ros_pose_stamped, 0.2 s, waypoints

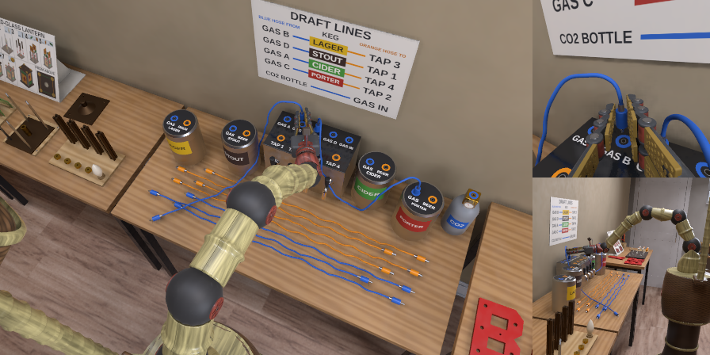R 922 54 1046, 89 42 -17, 43 -90 2, 17. Base. Camera -8 -294 2242, 46 26 -85, 41 -91 -6
pose: {position: {x: 0.9222, y: 0.0539, z: 1.0460}, orientation: {x: -0.745, y: -0.172, z: -0.631, w: 0.135}}
gripper: {position: 0.0166}
base: {forward: 0.0000, left: 0.0000, turn_left: 0.000}

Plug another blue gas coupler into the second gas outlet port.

pose: {position: {x: 0.9226, y: 0.0539, z: 1.0451}, orientation: {x: -0.745, y: -0.172, z: -0.630, w: 0.135}}
gripper: {position: 0.0000}
base: {forward: 0.0002, left: -0.0001, turn_left: 0.000}
